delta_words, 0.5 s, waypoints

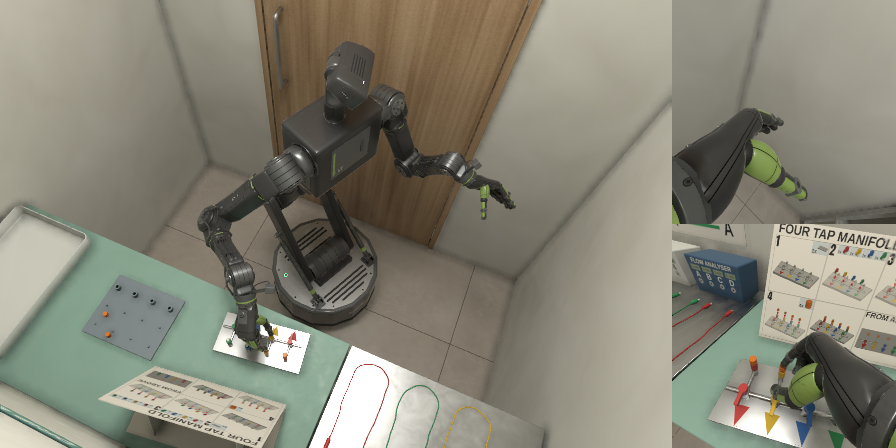R -159 1447 439, 47 87 -18, -33 -1 -94, 18, tips 15 24 124, 15 70 125, 7 43 74, -10 40 66, -21 39 59. L 577 1359 852, 34 49 -80, -90 -9 -43, 96, tips 15 12 123, 21 -106 124, 4 -106 125, -13 -107 122, -28 -104 102. Base. Camera 1542, 3 86 50, 100 -3 0

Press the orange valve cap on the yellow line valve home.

R right 1 down 18 away 2 tipaway 0 open 1t500500500i500501500m500500500r500500500l500500500 L away 1 B500500500
